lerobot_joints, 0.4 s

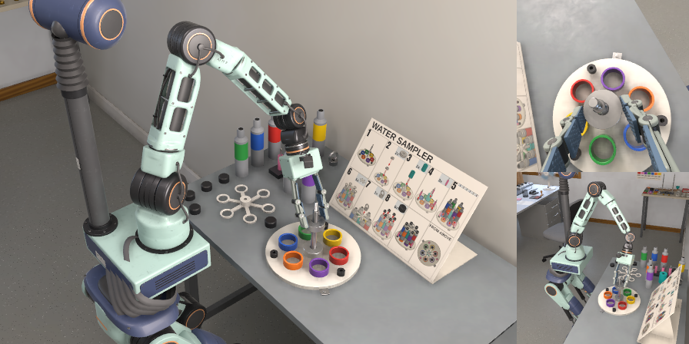R joints -24 21 -34 124 -25 41 109, 396 -172 138, -7 -46 -88, -99 15 0, 55. Torso joints 293. Base. Camera -561 -1100 1264, 51 62 -59, 77 -64 0
{"j1.pos": -23.6, "j2.pos": 21.4, "j3.pos": -34.2, "j4.pos": 123.6, "j5.pos": -24.9, "j6.pos": 41.3, "j7.pos": 109.0, "grip.pos": 40, "t1.pos": 293.2, "forward.pos": 0.0, "left.pos": 0.0, "turn_left.pos": 0.0}

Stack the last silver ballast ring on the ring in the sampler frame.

{"j1.pos": -22.3, "j2.pos": 29.7, "j3.pos": -32.9, "j4.pos": 125.2, "j5.pos": -23.5, "j6.pos": 32.1, "j7.pos": 111.6, "grip.pos": 32, "t1.pos": 293.3, "forward.pos": 0.0, "left.pos": -0.1, "turn_left.pos": 0.0}
